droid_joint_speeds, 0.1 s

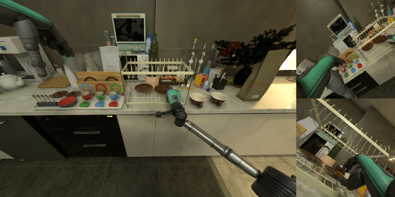R joints 40 32 -49 93 -50 -38 91, 680 -125 110, 86 5 -51, 51 3 86, 22, tips 15 29 125, 23 65 125, 6 65 125, -10 41 66, -22 39 59. L joints 143 74 -91 123 90 -89 49, 419 250 397, 17 0 -99, -99 0 -17, 96, tips 15 12 123, 21 -106 124, 4 -106 125, -13 -107 122, -28 -104 102. Torso joints 263. Base. Head 0 30. Camera 137 0 472, 81 0 -58, 0 -100 0

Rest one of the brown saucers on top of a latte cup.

[0.27, -0.26, -0.03, -0.64, -0.05, 0.28, 0.14, 0.78, 0.000, 0.000, 0.000, 0.000, 0.000, 0.000, 0.000, 0.000, 0.000, 0.000, 0.000, 0.000, 0.000, 0.000, 0.000, 0.01, -0.01, 0.01, -0.01, 0.01, -0.01, 0.00, 0.00, 0.000, 0.000, 0.000, 0.000, 0.000, 0.000, 0.000, 0.000, 0.000, 0.000, 0.000, 0.000, 0.000, 0.000, 0.000, -0.006, 0.000, 0.000, 0.00, 0.00, 0.00]
